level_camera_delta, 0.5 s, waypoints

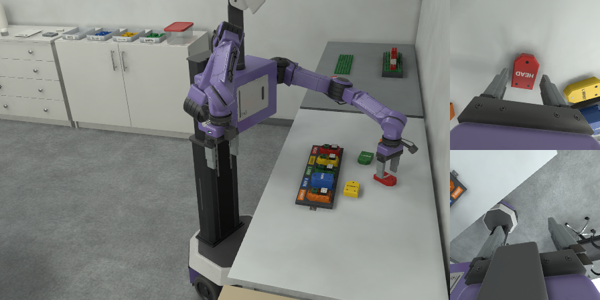R -41 709 1240, 0 100 0, -67 0 -74, 94. L 582 955 1505, 0 100 0, -84 0 -54, 66. Base. Camera 1778, -2 48 88, 100 5 0

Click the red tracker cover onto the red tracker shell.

R500500500 L500524499500500499500 B500500500
